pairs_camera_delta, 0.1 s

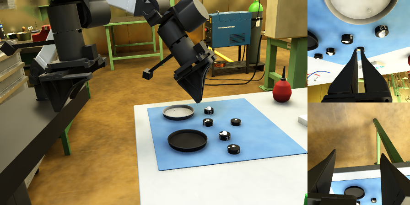R -197 -5 605, 13 93 35, 13 -37 92, 75. L 112 -11 705, 57 82 5, 44 -36 82, 6. Camera 312, -7 -93 -36

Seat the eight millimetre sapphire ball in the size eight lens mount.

R: position x=+0 y=+0 z=+0 | L: position x=+13 y=+15 z=-21 rotation rx=-1.8 ry=+3.3 rz=-2.6 grip=-5
